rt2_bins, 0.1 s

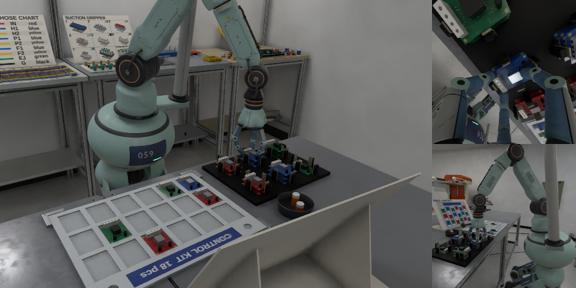R 308 249 39, 0 1 -100, 55 -84 0, 49, tips 0 -27 147, 35 20 147, -25 15 147. Base. Camera 1119 -484 528, -74 54 -40, 57 82 5

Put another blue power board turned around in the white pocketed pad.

0 128 128 136 128 128 128 195 128 128 128 128 128 128 128 128 128 128 128 128
